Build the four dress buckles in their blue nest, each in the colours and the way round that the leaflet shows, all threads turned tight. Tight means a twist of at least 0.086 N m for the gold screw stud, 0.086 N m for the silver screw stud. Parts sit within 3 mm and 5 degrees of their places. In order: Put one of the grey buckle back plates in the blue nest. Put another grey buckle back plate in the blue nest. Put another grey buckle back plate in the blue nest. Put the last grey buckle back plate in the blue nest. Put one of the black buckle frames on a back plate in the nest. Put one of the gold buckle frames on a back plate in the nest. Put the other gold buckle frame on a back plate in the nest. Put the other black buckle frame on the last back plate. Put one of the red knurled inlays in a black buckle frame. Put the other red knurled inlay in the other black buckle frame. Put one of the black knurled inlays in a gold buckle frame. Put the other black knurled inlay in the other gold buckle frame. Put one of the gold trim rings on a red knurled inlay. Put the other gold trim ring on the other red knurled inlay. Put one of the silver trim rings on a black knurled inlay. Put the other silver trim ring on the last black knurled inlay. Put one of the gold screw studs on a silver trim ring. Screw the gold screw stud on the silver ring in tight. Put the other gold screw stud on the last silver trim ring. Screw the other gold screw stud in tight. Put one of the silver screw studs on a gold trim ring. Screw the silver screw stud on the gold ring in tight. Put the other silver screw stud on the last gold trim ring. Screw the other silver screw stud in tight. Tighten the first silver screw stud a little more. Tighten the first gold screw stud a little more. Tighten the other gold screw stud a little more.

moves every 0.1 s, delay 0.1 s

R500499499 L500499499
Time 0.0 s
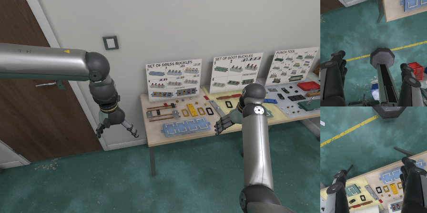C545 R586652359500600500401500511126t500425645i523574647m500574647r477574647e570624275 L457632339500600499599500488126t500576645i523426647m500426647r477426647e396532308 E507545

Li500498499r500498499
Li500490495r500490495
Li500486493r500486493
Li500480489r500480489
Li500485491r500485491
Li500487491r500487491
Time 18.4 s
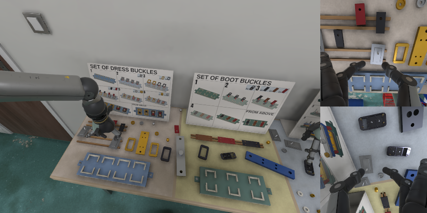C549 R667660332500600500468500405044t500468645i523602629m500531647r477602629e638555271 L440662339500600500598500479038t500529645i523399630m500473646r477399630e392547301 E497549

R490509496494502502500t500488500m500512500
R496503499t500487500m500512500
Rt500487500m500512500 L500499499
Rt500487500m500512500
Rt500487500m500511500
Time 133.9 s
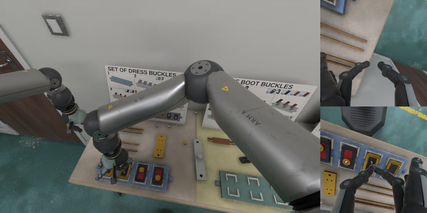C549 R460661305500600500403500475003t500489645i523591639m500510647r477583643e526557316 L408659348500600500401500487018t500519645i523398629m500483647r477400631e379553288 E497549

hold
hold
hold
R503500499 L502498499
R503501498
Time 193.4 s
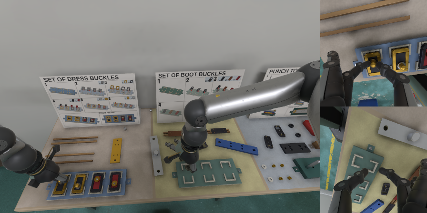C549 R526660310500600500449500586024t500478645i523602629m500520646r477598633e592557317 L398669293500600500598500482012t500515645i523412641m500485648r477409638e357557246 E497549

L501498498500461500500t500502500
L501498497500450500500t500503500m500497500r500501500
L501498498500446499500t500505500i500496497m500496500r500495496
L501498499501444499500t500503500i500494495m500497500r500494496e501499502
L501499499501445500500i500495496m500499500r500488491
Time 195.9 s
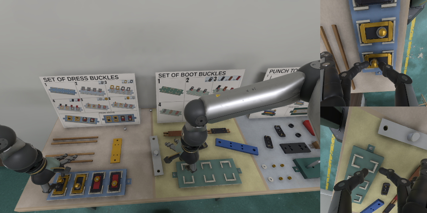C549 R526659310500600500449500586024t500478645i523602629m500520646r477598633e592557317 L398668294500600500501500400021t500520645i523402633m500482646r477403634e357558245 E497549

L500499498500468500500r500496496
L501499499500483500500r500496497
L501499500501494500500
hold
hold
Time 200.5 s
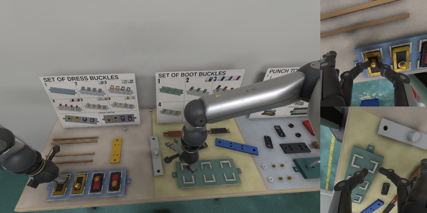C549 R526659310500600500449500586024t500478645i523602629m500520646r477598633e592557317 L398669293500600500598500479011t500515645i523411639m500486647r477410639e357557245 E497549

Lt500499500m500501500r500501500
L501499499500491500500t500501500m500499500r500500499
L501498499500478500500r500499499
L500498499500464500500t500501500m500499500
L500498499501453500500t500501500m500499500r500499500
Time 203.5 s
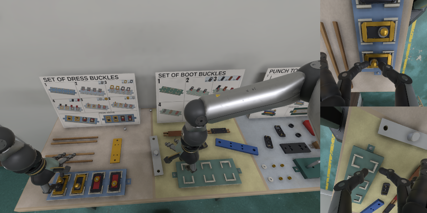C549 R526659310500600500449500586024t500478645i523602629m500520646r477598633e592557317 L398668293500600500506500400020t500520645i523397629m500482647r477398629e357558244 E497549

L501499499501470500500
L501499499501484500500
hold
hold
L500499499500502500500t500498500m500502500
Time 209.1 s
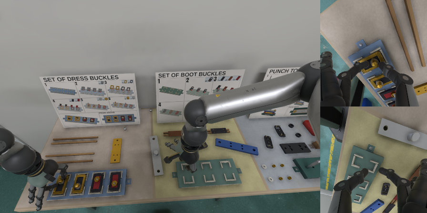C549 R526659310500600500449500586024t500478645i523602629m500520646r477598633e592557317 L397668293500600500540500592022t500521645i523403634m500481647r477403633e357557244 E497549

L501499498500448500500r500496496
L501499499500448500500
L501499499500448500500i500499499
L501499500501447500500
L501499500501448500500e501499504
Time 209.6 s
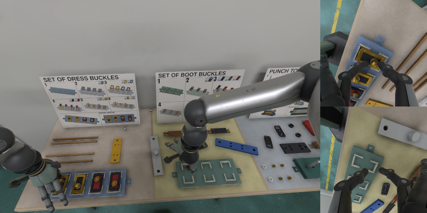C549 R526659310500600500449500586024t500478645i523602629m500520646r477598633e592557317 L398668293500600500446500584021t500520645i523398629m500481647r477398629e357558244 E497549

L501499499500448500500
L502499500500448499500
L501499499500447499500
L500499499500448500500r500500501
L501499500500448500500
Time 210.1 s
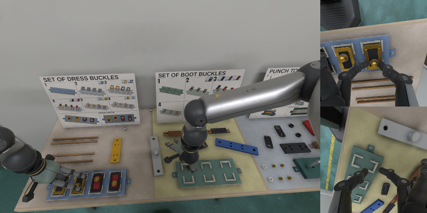C549 R526659310500600500449500586024t500478645i523602629m500520646r477598633e592557317 L398668293500600499400500502021t500520645i523397629m500481647r477398629e357558244 E497549

L501499500501448500500r500500501
L501499499501449500500e500498502
L500499499500448500500
L500498500500448499500r500499499
L501499499500448499500r500498498
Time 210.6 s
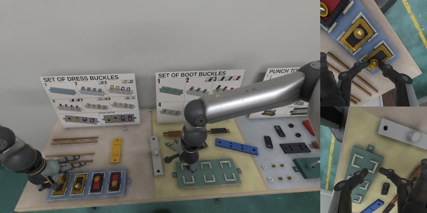C549 R526659310500600500449500586024t500478645i523602629m500520646r477598633e592557317 L398668293500600499442500418021t500520645i523397629m500481647r477399631e357558245 E497549

L501499499501448500500
L500499499501447500500
L500499499500450500500
L501499499500459500500
L501499500501470500500r500497497
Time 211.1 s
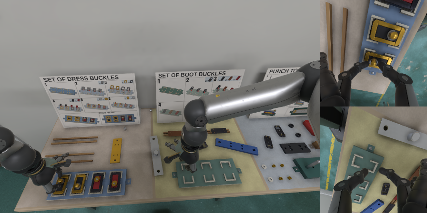C549 R526659310500600500449500586024t500478645i523602629m500520646r477598633e592557317 L397668293500600500532500405021t500520645i523397629m500481647r477399631e356559244 E497549

L501499499500484500500
hold
hold
hold
L501500500501502500500t500496500m500505500r500498498
L501500500501503500500t500495500m500506500
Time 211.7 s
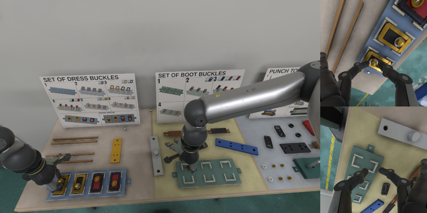C549 R526660310500600500449500586024t500478645i523602629m500520646r477598633e592557317 L397668293500600500551500414021t500520645i523397629m500481647r477399631e357559244 E497549

L501500499500502500500t500495500m500506500
Lt500495500m500506500
Lt500500499m500506500
Lt500497499i500501501m500506498r500498498
Lt500496498i500505504m500507496r500501501
L501499499500502500500t500493498i500506505m500507496r500502502
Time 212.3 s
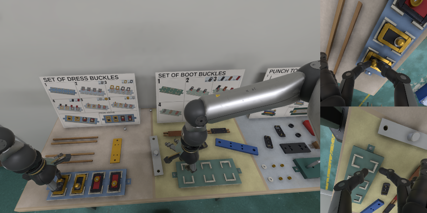C549 R526660310500600500449500586024t500478645i523602629m500520646r477598633e592557317 L397669293500600500549500413012t500517645i523398629m500488648r477400632e356559244 E497549

L501499499500512500500i500506505r500503502
L501499499500524500500i500505504m500507498r500503502e500496504
L501499499500538501500t500495499i500506504
L501499499500550501500i500506504r500505503
L501499499500554500500i500505504r500505504
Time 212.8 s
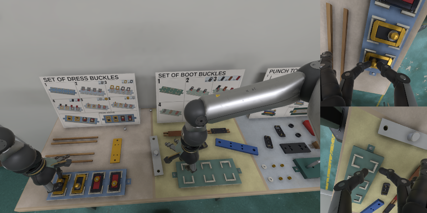C549 R526659310500600500449500586024t500478645i523602629m500520646r477598633e592557317 L398669293500600500516500401011t500516645i523406636m500488647r477405635e357558245 E497549

L501499499500555500500t500495498m500508497r500506504
L501499499500556501500
L502499499500556501500i500501500r500501501
L502499499499556501500i500499499r500501500
L501499499499556501500i500500499e500498505
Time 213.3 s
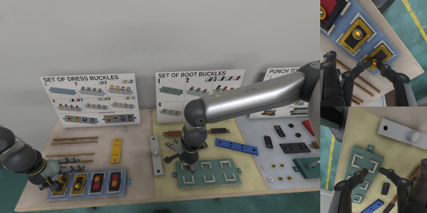C549 R526659310500600500449500586024t500478645i523602629m500520646r477598633e592557317 L398669293500600500431500428010t500516645i523410639m500487647r477411640e357559244 E497549

L501499499500556500500i500501500r500500499
L501499499500555500500r500499500
L501499499500555501500
L500499499500555501500
L500499499500556501500e500497503
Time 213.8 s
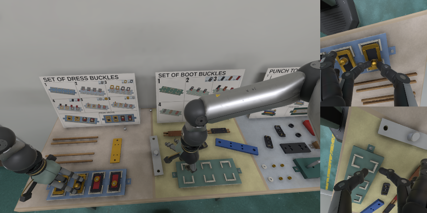C549 R526659310500600500449500586024t500478645i523602629m500520646r477598633e592557317 L398669293500600500406500534011t500516645i523412639m500488647r477410639e357558245 E497549

L500499499500556501500r500499499
L501499499500556500500
L501499499500556500500
L500499499500555501500r500501500
L500499499500556501500
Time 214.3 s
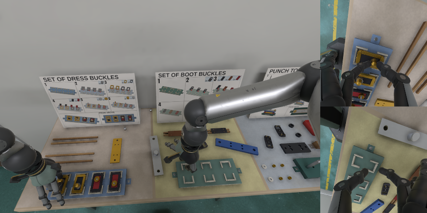C549 R526659310500600500449500586024t500478645i523602629m500520646r477598633e592557317 L398669293500600500481500598011t500516645i523412639m500487647r477410639e357558245 E497549

L501499499500556501500e500497503
L501499499500555501500
L500499500500555500500
L500499499500556500500
L501499499500556501500
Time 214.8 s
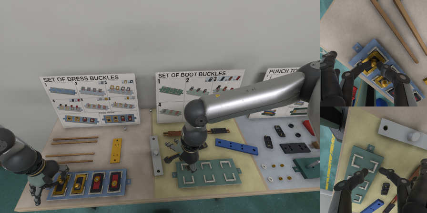C549 R526660310500600500449500586024t500478645i523602629m500520646r477598633e592557317 L397669293500600500575500566011t500516645i523412639m500487647r477411639e356557245 E497549

L501499499500554501500
L501499499499545500500e500498504
L501499498500532500500
L501499499500517500500
L501499498500506500500
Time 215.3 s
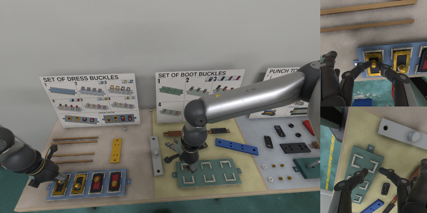C549 R526659310500600500449500586024t500478645i523602629m500520646r477598633e592557317 L397669293500600500599500485010t500516645i523412639m500488647r477411639e357557245 E497549

Li500499500m500507498
Lr500499500
Lt500497499m500505498
L501498499t500499500m500502499
L501497499t500501500i500501500m500500499r500501500
hold
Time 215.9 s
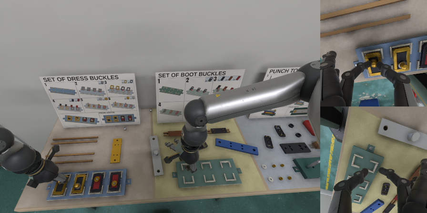C549 R526659310500600500449500586024t500478645i523602629m500520646r477598633e592557317 L397669293501600500598499480011t500516645i523411639m500487647r477410639e357557245 E497549

L501495500t500501500m500499500
L502485502500497501500t500501500
L506476505500492500500t500503500m500497500
L515479516500478500500t500507500i500493496m500493500r500493496
L523488527500464500500t500505500i500490493r500490493e510494541
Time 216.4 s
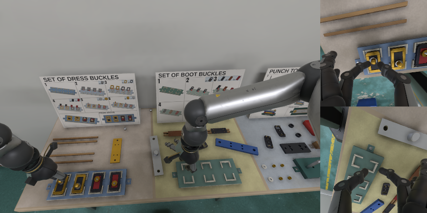C549 R526659310500600500449500586024t500478645i523602629m500520646r477598633e592557317 L398663294500600500599500486015t500518645i523412639m500485647r477411639e356556244 E497549

L528495533500456500500t500503500i500489492r500491493
L529498535500455500500i500492494m500499499r500493494
L529500533500455499500i500495496r500495496
L529499533501454499500
L528499532501455500500i500499499e523501540
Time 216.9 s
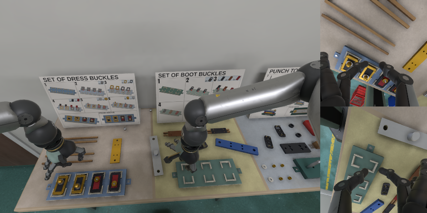C549 R526660310500600500449500586024t500478645i523602629m500520646r477598633e592557316 L412660311500600500581500558025t500522645i523399630m500480647r477399630e364555266 E497549

L528499533500455500500
L528499534500455500500
L529499533501454500500
L528499533501454500500
L528499533500455499500
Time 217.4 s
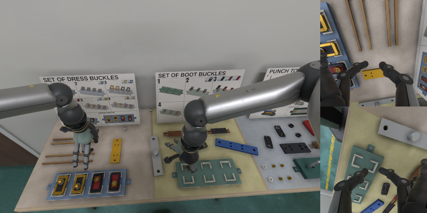C549 R526660310500600500449500586024t500478645i523602629m500520646r477598633e592557317 L427660330500600500510500600025t500522645i523398629m500480646r477398629e377557286 E497549

L528499533501455499500
L528499533501455500500e534507527
L528499533500455500500e538503528
L528499533500455500500e539499525
L527500532501455500500e539503522
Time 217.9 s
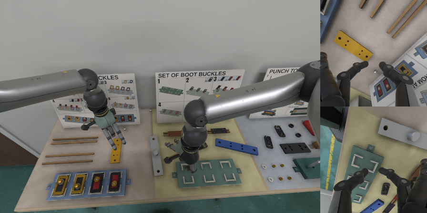C549 R526659310500600500449500586024t500478645i523602629m500520646r477598633e592557317 L441660348500600499432501573025t500522645i523398629m500480646r477398629e393561300 E497549

L525501530501459500500
L518510520501471500500
L510516511501483500500
L503512504
hold
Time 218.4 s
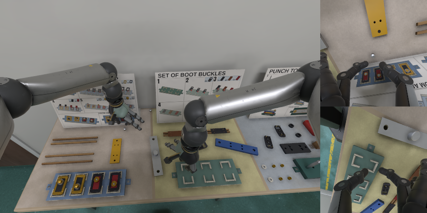C549 R525660309500600500449500586024t500478645i523602629m500520646r477598633e591557316 L452665362500600499402500520025t500522645i523398629m500480646r477398629e409565308 E497549

hold
L499499498500500500500
hold
L500501498
L502511496
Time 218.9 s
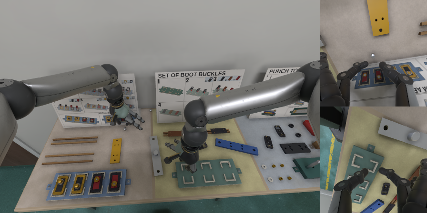C549 R526660309500600500449500586024t500478645i523602629m500520646r477598633e592557316 L452666362500600500402500518025t500522645i523398629m500480646r477398629e410566309 E497549

L502520494
L501521495
L500515498
L500508498
L501502499
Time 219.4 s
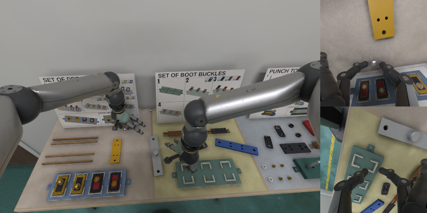C549 R526660309500600500449500586024t500478645i523602629m500520646r477598633e592557316 L453674361500600499402500518025t500522645i523398629m500480646r477398629e412571308 E497549

hold
L500499499
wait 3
L499498498
hold
L500499499
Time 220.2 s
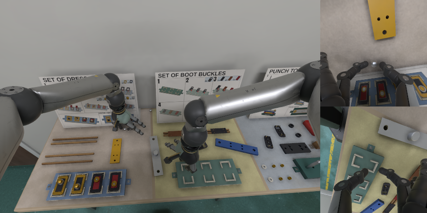C549 R526660309500600500449500586024t500478645i523602629m500520646r477598633e592557316 L453675361500600500402500519025t500522645i523398629m500480646r477398629e412571308 E497549

hold
hold
Lt500495499m500503500
Lt500494499m500504500
Lm500504500
Lt500495500m500504500
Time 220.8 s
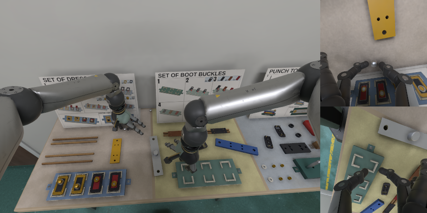C549 R526660309500600500449500586024t500478645i523602629m500520646r477598633e592557316 L453675361500600500402500518020t500520645i523398629m500482646r477398629e412571308 E497549

Lt500496500m500504500
Lt500496500m500504500
Lt500501500m500501500
Lt500497499i500501501m500504498r500501501
Li500505505m500505498r500505505
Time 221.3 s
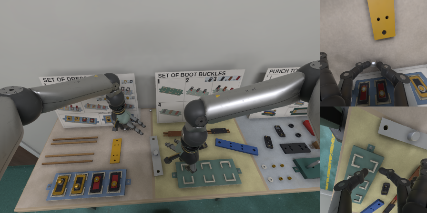C549 R526660309500600500449500586024t500478645i523602629m500520646r477598633e592557316 L453675361500600500402500519013t500516645i523398629m500485647r477398629e412571308 E497549

Lt500495498i500506505m500505498r500506505
Li500506505r500506505
Li500505504r500505504
L500498499i500505504r500505504
L500496499t500497499
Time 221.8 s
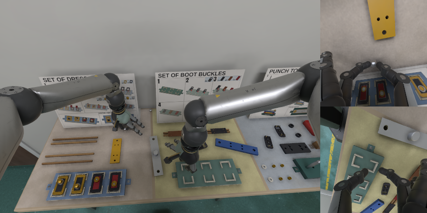C549 R526660309500600500449500586024t500478645i523602629m500520646r477598633e592557316 L453675361500600500402500518011t500515644i523405636m500486646r477405636e412571308 E497549

L500488499i500502501r500502501
L500478498
L497469490500494500500e487484498
L492465476500483500500i500502501r500502501e474475493
L488473461500472500500e466475487
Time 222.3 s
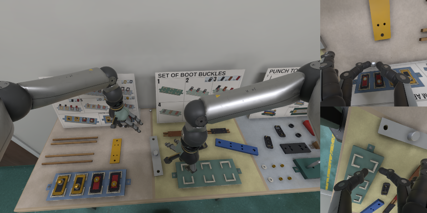C549 R525660309500600500449500586024t500478645i523602629m500520646r477598633e592557316 L452665358500600500401500512011t500515645i523408637m500486646r477408637e408567307 E497549

L483487446500463500500e461487480
L481497440500458499500e459493475
L481501439500457499500e462499473
L481501439499457499500e465504471
L482501439499456499500e468498471
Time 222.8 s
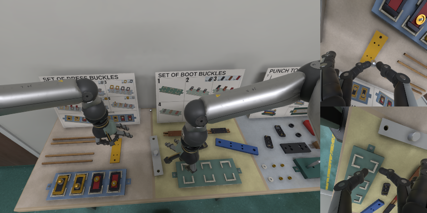C549 R526659309500600500449500586024t500478645i523602629m500520646r477598633e592557317 L443660329500600501417500444011t500515645i523410639m500486646r477410639e387559296 E497549

L482501439500456500500i500501501r500501501e471497471
L483500441500458500500e473502469
L485503450499465499500e478505471
L489506464499474499500
L495505480499485500500
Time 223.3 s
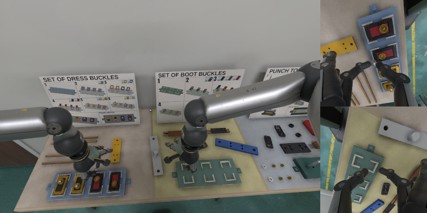C549 R526659310500600500449500586024t500478645i523602629m500520646r477598633e592557317 L434661300501600500476500403011t500515645i523411639m500486646r477411639e371560279 E497549

L499503492
L500500498
L500499499500500500500
hold
L501499499
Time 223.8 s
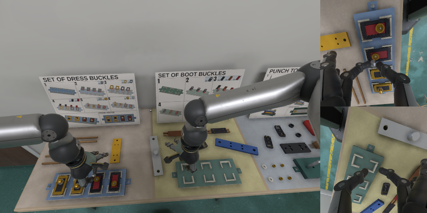C549 R526659310500600500449500586024t500478645i523602629m500520646r477598633e592557317 L433662296501600500485500401011t500515645i523411639m500486646r477411639e369561275 E497549

L502503498
L505510495
L505514494
L503512497
L501508499
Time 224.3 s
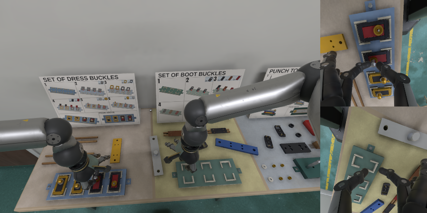C549 R526659310500600500449500586024t500478645i523602629m500520646r477598633e592557317 L434667295501600499485499401011t500515645i523411639m500486646r477411639e370563277 E497549

hold
hold
hold
L500500499500511500500
L500500499500524501500
L500500499500538501500
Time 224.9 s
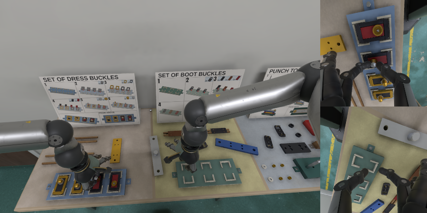C549 R526659310500600500449500586024t500478645i523602629m500520646r477598633e592557317 L434668295501600499478500402011t500515644i523411639m500486646r477411639e370564277 E497549

L501500499500549500500e502494504
L500500499500553500500
L500500499500554501500
L500500499500554501500
L500499499500555500500e502496502
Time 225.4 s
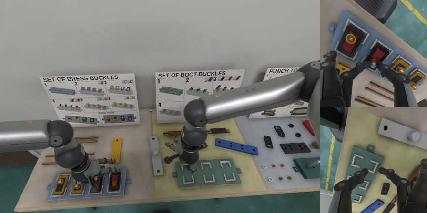C549 R526659310500600500449500586024t500478645i523602629m500520646r477598633e592557317 L434668295500600500412500453011t500515644i523411639m500486646r477411639e371563278 E497549

L500500499500554500500
L500500499500554501500
L500499500500554501500e503497504
L501500500500554501500
L501500500500554500500e504495504
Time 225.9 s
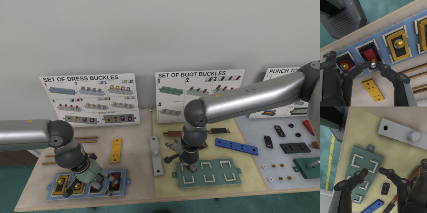C549 R526659310500600500449500586024t500478645i523602629m500520646r477598633e592557317 L434668295500600500414500551011t500515644i523411639m500486646r477411639e371561279 E497549

L501500499500554500500
L501500499500554501500
L500500499500554501500
L501499499500555501500e501495504
L501499499500555500500
